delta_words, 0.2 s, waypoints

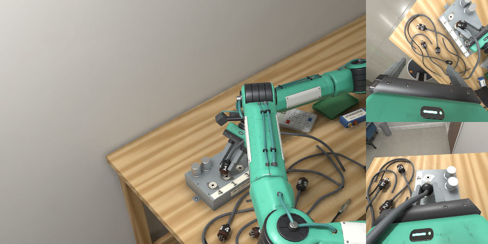R 22 1158 1112, -57 63 -53, -70 -5 71, 31. L 102 968 936, 0 100 0, 30 0 95, 110. Camera 1262, -7 66 75, 100 10 0

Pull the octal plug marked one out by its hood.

R right 4 up 15 away 19 tipaway 8 ccw 2 tipleft 1 close 31 L right 0 tipaway 0
